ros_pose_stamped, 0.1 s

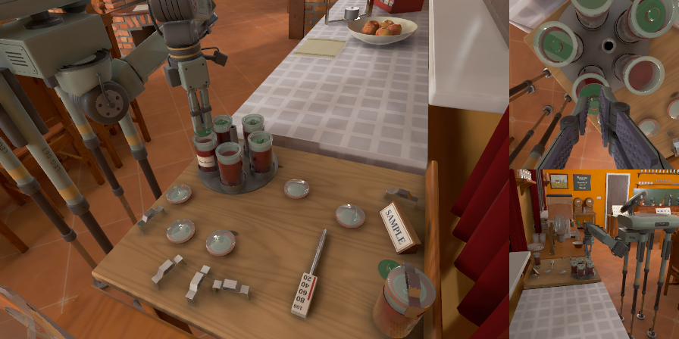R 520 13 159, 1 -1 -100, 81 -59 1, 14. Base. Camera 888 -457 504, -34 67 -66, 91 40 -7
pose: {position: {x: 0.5202, y: 0.0130, z: 0.1595}, orientation: {x: 0.890, y: 0.455, z: 0.001, w: 0.004}}
gripper: {position: 0.0139}
base: {forward: 0.0000, left: 0.0000, turn_left: 0.000}

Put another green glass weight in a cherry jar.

pose: {position: {x: 0.5177, y: 0.0173, z: 0.1538}, orientation: {x: 0.894, y: 0.448, z: 0.000, w: 0.002}}
gripper: {position: 0.0090}
base: {forward: -0.0002, left: 0.0000, turn_left: 0.000}
